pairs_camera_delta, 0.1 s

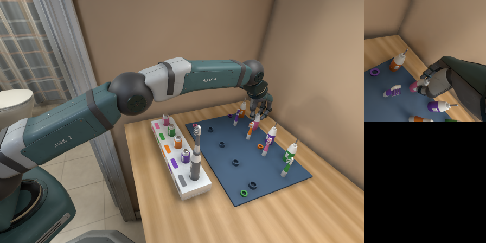R 297 -19 722, -1 81 59, 89 -27 38, 18, tips 16 30 124, 21 63 125, 4 64 125. Base. Camera 485, 2 -79 -61

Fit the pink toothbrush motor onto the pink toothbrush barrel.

position x=+1 y=-3 z=-2 rotation rx=-0.4 ry=-0.2 rz=-0.3 grip=-15 thumb thumb_x=-1 thumb_y=+5 thumb_z=-1 index index_x=-1 index_y=-3 index_z=-1 middle middle_x=+0 middle_y=+0 middle_z=+0 | base forward=+0 left=+0 turn_left=+0.0
